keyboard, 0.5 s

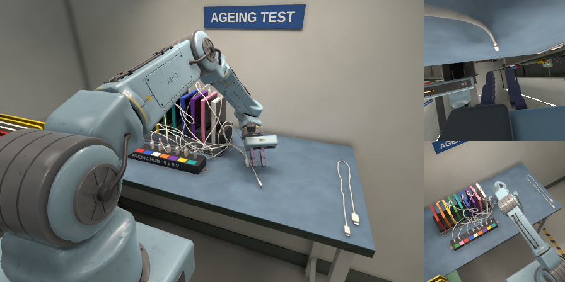R 138 404 642, 7 64 -76, 100 -2 7, 18. Camera 1271, 0 45 89, 100 0 0

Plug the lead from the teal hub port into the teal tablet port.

> a1 f10 w11 k4 q2
